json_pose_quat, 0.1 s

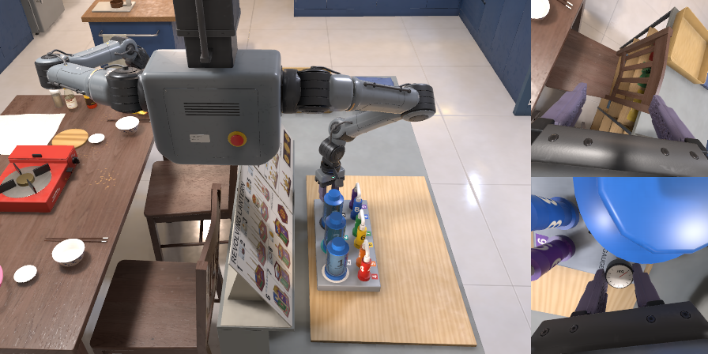R 239 -327 95, -1 0 -100, -46 89 0, 39. L 609 327 329, 52 -22 -83, 19 -91 36, 94. Base. Camera -1070 -200 1304, 76 6 -65, 6 -100 -2
{"right": {"position": [0.239, -0.327, 0.095], "rotation": [0.004, 0.237, -0.971, 0.000], "gripper": 0.039}, "left": {"position": [0.609, 0.327, 0.329], "rotation": [0.153, 0.945, 0.143, 0.253], "gripper": 0.094}, "base": [0.000, 0.000, 0.000]}

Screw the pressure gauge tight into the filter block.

{"right": {"position": [0.241, -0.327, 0.095], "rotation": [0.001, 0.013, -1.000, 0.002], "gripper": 0.031}, "left": {"position": [0.609, 0.327, 0.328]}}
